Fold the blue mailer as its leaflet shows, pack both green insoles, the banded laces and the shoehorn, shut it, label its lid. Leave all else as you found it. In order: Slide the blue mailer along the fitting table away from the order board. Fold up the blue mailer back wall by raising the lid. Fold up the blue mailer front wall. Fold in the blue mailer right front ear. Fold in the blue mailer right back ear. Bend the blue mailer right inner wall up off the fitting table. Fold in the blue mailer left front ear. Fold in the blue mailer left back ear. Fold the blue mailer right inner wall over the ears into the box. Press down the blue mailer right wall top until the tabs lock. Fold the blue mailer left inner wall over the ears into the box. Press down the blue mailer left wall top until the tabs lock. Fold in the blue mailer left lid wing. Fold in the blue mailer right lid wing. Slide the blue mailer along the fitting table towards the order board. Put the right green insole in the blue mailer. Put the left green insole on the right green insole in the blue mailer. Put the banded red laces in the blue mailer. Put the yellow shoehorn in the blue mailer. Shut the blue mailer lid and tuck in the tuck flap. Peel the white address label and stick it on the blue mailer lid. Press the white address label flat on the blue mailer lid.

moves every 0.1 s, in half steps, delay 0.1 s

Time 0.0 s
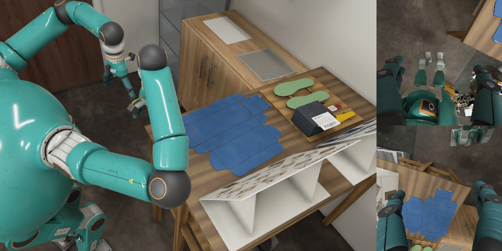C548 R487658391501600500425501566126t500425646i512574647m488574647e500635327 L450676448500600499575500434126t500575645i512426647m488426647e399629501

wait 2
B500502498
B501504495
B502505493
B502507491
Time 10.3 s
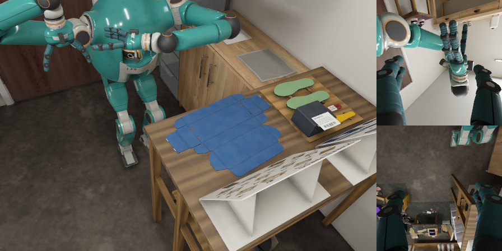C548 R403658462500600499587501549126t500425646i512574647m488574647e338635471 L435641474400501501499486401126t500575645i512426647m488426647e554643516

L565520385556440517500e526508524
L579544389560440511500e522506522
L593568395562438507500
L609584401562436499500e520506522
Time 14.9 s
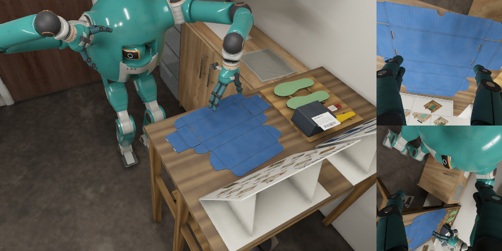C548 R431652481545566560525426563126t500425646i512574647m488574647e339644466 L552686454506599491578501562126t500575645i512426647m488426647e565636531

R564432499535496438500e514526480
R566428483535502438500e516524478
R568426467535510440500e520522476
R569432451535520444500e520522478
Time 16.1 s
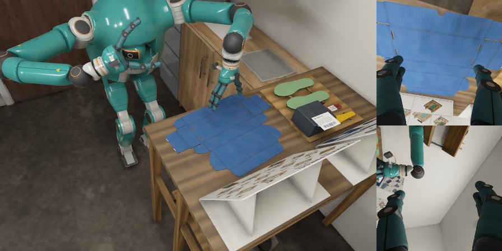C548 R479627445589465528458412524126t500425646i512574647m488574647e356656450 L552686454506599491578501562126t500575645i512426647m488426647e566637531

R569622429507542544500e536490482
R545590445503536548500e522480490
R516526460501532542500e504472500
R490472470498530532500e494466506 L500498500
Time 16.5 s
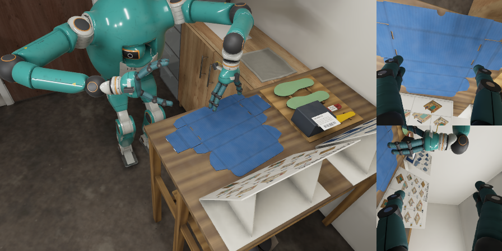C548 R495650429600491497492404527126t500425646i512574647m488574647e363654446 L552686454506599491578501562126t500575645i512426647m488426647e566637531

R476458480500528528500e490468510
R468452484500528528500e486466512
R466472488500524530500e494468510
R472500490502520536500
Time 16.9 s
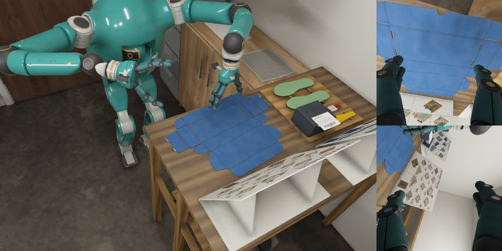C548 R491643423596513476519405526126t500425646i512574647m488574647e361647448 L552686454506599491578501562126t500575645i512426647m488426647e566637531

R484536494505512546500
R490564504507504556500e532468492
R488572514509498560500e536464492
R480566524509494560500e536468492
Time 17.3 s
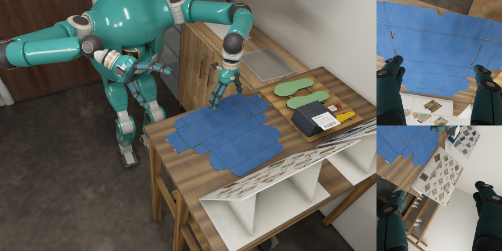C548 R486650422584543468551416521126t500425646i512574647m488574647e364641448 L552686454506599491578501562126t500575645i512426647m488426647e566637531

R472558532507488558500e534464496
R464548538507484556500e532466498
R458538539509484552500e530468500
R456528541509482550500e526468502
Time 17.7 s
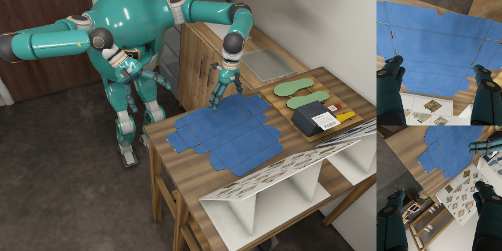C548 R480663428561576476579444523126t500425646i512574647m488574647e371633447 L552686454506599491578501562126t500575645i512426647m488426647e566637531

R454518539509482546500e528466504
R454510539509482544500e524466506
R456504537508482540500e520466508
R458498533508482534500e520470508
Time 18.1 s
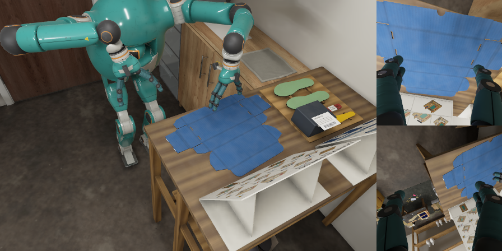C548 R470668437533593487591472531126t500425646i512574647m488574647e376627447 L552686454506599491578501562126t500575645i512426647m488426647e566637531

R460494528508484530500e516478506
R464492524508486526500e514480506
R470492520506488522500e512482506
R476492516506490518500e510484506
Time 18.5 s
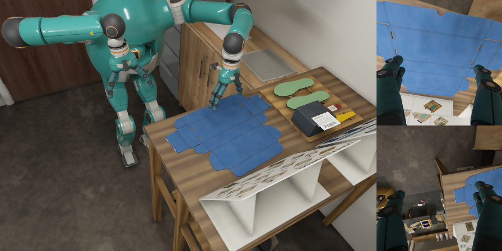C548 R461668443512599496591491541126t500425646i512574647m488574647e379621449 L552686454506599491578501562126t500575645i512426647m488426647e566637531

R480492514504492514500e508488504
R486494510504494510500e506490504
R492496506502496506500
hold
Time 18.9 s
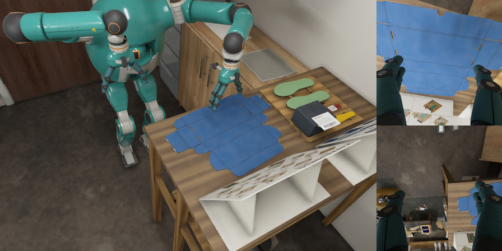C548 R456666447502600499588499547126t500425646i512574647m488574647e381618450 L552686454506599491578501562126t500575645i512426647m488426647e566637531

hold
hold
R502506482504502488500t500502500i500498500m500498500 L510520502502500502500
R502514464506504472500t500511500i500489500m500489500 L520542504504500502500
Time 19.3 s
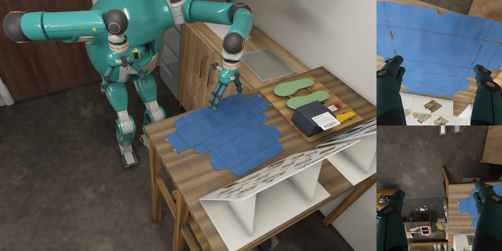C548 R456666447500600500588500547126t500425646i512574647m488574647e381618450 L552686454506599491578501562126t500575645i512426647m488426647e566637531

R499524444509506458500t500512500i500488500m500488500 L524566504506502502500
R501528432513506446500t500511500i500489500m500489500 L520580502506502502500
R503530422515506438500t500508499i500490499m500490499 L512584502
R503530420513508436500t500506500i500489500m500489500 L504572500
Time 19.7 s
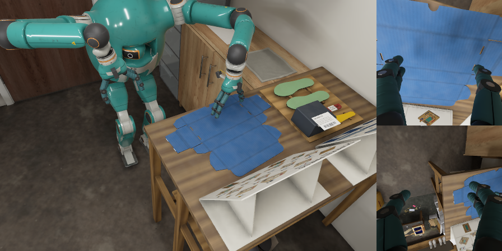C548 R457670436529596507585471543107t500437646i512562647m488562647e368627451 L557699455504600495579500562126t500575645i512426647m488426647e567644531

R503532418513508436500t500505500i500489500m500489500 L500552500
R503534418513508434500t500506500i500490500m500490500 L498536500e502512502
R505534418513508434500t500507500i500496500m500496500 L498518500e500502500
R505532420513508438500t500508500i500496500m500496500 L498508500
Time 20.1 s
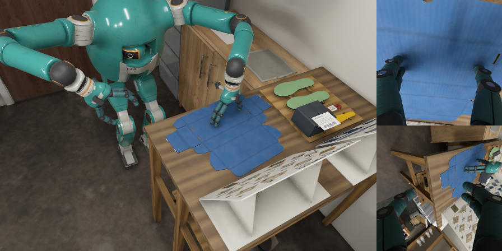C548 R458676419569571514564431534088t500444646i512549647m488549647e356638453 L557710455504600495579500562126t500575645i512426646m488426647e568649531

R505526436509508452500t500500501 L492508498
R505518458506506466500t500508500i500490499m500490499 L486508496
R508512470504502474500t500503500i500499500m500499500 L480508496500502500500
R504514470504502476500t500504499 L478508496t500498501
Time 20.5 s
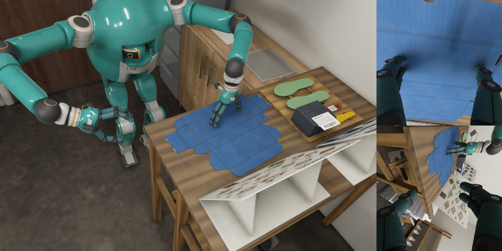C548 R460681406590541514537410525078t500449646i512545647m488545647e355648451 L556710454504600494579501562126t500577645i512426646m488426647e568649531

R504516468506504476500 L478508494502502500500t500497501
R517530458508504468500 L466508492t500496502
R539550444509504458500 L448508489502504500500t500495502
R559572447508504464500e586642485 L436508487502506498500t500495502
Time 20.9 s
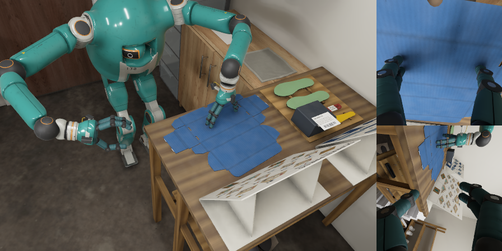C548 R462684399597522513519404521075t500453646i512545647m488545647e358666449 L551710453503600494579501561126t500578644i512426646m488426647e567649529

R574576465504504480500e596616491 L434508487502506498500t500494502e478496472
R580568485e590582497 L434508489502506500500t500494502e476496470
R576552495e580554499 L436508489i500502501
R566538501e566538501 L434508487500504500500t500495502
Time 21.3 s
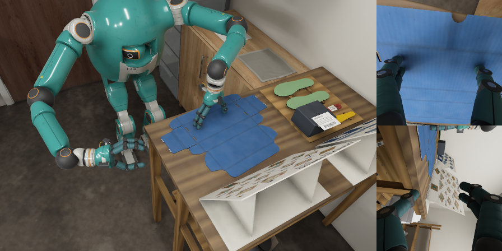C548 R476699391599504511502401516075t500453645i512545647m488545647e377691446 L538710450503600494582500558126t500576645i512425646m488426647e562648523

R554522503500500500500e550528503 L434508487500506500500
R546512505e540520504 L434508487i500502501
R542510507e534514502 L434508487502504500500t500495503
R528506504 L434508487502506500500i500502501
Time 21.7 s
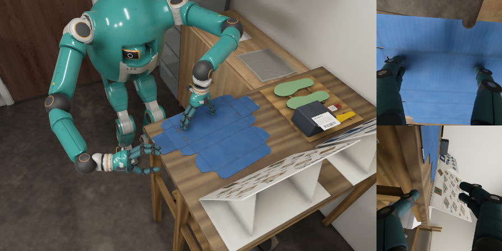C548 R488705391599504512502401516075t500453645i512545647m488545647e389698447 L525710448503600494583501555126t500576645i512426646m488426647e557648517

R512504500 L434510487500506500500
L436510489500506500500
R500500500 L434510487
L438510487502504500500t500494502
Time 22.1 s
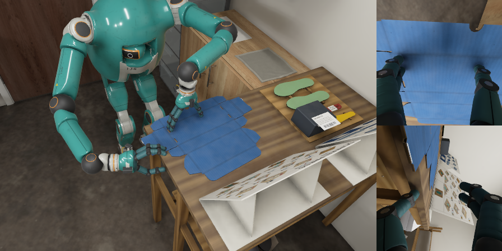C548 R492706392599504511502401516075t500453645i512545647m488545647e392699447 L512710445503600494585501552126t500576646i512427647m488426647e550649511

L444510489502504500500
L460510494500504500500
hold
L494510500
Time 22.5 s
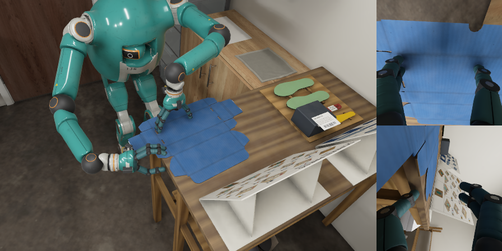C548 R492706392599504511502401516075t500453645i512545647m488545647e392699447 L501710442503600494586501550126t500575646i512426647m488426647e543649507

Lt500495501
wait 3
R500502498
hold
R500500498 Lt500495502
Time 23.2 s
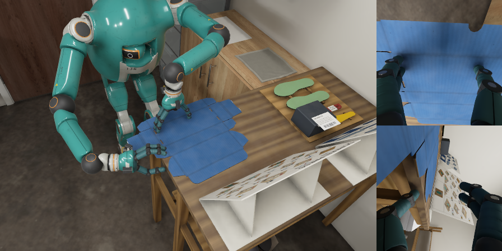C548 R492706392599504511502401516075t500453645i512545647m488545647e392699447 L501710442503600494587501550126t500575645i512426647m488426647e543649506

R500500498
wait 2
L504488502e500488500
L514472504502498500500t500495502e506476508
L540474508500492500500t500499501i500501500
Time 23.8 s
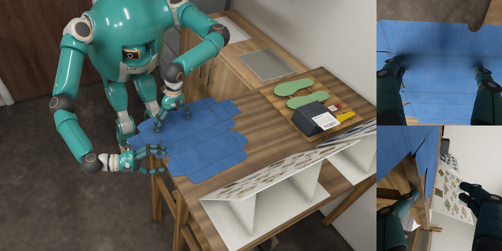C548 R492706392599504511502401516075t500453645i512545647m488545647e392699447 L501710443503600494587500550126t500573646i512426647m488426647e542648506

L564490511500488500500t500503499
L570508513500488500500t500504498i500499499
L560514509500490500500
L534522506t500502499i500499500
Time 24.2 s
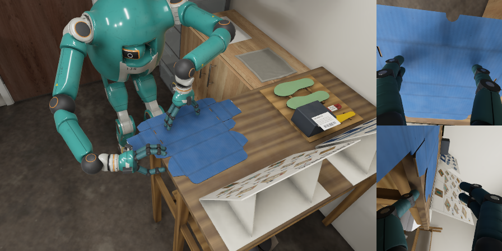C548 R492706392599504511502401516075t500453645i512545647m488545647e392699447 L512707445503600495583500556126t500573646i512427647m488426647e549647511

L512526502
L502518500
L498510500
L486510498t500500501
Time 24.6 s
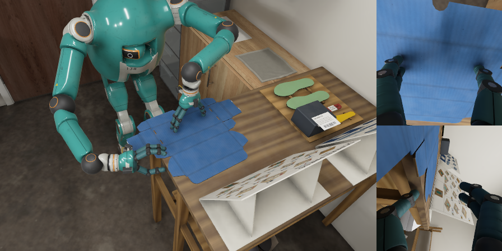C548 R492706392599504511502401516075t500453645i512545647m488545647e392699447 L517710445503600494582501558126t500575645i512426646m488426647e552649513

L470510496502502500500
L458510497502504500500
L456508497502504498500t500496502
L454508495502504498500
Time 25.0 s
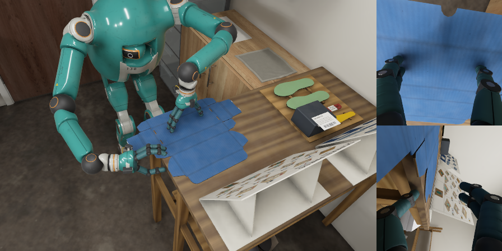C548 R492706392599504511502401516075t500453645i512545647m488545647e392699447 L512710445503600494582501557126t500579644i512426647m488426647e550649511

L454510495500504498500t500495502e472498480
L456510495500506498500t500495502e472494482
L460510496
L474508498t500494502
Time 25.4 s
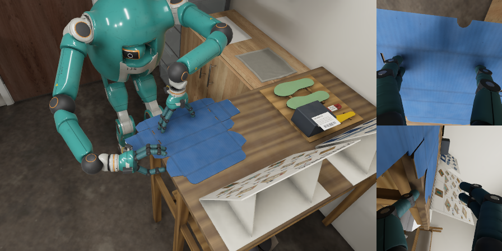C548 R492706392599504511502401516075t500453645i512545647m488545647e392699447 L504710443503600494584501555126t500578645i512425646m488426647e545648508

L488510500502502500500t500494502i500502501
Lt500494502
hold
L496506502t500494502i500503501
